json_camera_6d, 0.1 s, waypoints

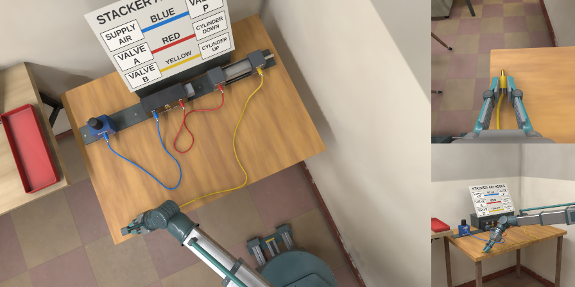R -303 314 1034, -64 39 66, -41 -90 14, 14. Base. Camera 1090, 0 -15 -99
{"arm": {"position": [-0.303, 0.314, 1.034], "rotation": [-0.655, 0.179, -0.734, -0.406, -0.903, 0.143], "gripper": 0.014}, "base": [0.000, 0.000, 0.000]}

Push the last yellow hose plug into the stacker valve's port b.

{"arm": {"position": [-0.299, 0.295, 0.993], "rotation": [-0.682, 0.111, -0.723, -0.310, -0.939, 0.149], "gripper": 0.000}, "base": [0.000, 0.000, 0.000]}
